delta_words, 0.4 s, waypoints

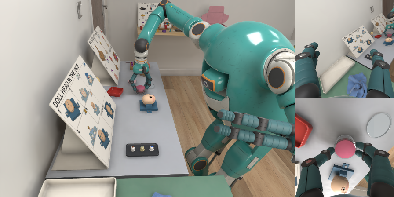R -22 556 1092, -1 100 0, 88 1 48, 52, tips 0 -34 145, 12 35 147, -12 34 146. L 165 227 329, -84 7 54, 51 42 75, 126, tips 0 75 145, 12 -74 147, -12 -74 147. Base. Camera 1346, 2 50 87, 100 -3 0

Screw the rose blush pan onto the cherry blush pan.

R down 1 cw 54 close 14t500511498i500490499m500492499 L right 0 B500500500
